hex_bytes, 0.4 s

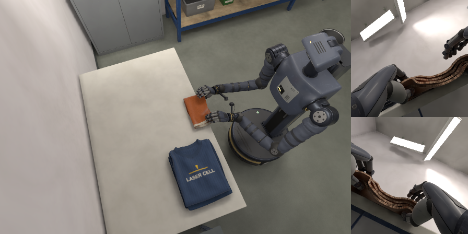R 127 1282 757, -81 12 -57, -12 -99 -4, 41, tips 15 22 124, 21 77 125, 4 79 125, -12 79 122, -28 81 109. L 169 1285 613, -94 33 -6, 32 94 11, 5, tips 14 -40 123, 16 -60 125, 4 -59 125, -12 -55 122, -27 -55 109. Base. Camera 2113, -3 90 43, 100 4 0

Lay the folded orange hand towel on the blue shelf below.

7FB82580E8A780182E9828088767FF8007CD8038007DE8018017A18017FF79E800800800800800800800FFF800800800800800800800800800800800800800800800800800800
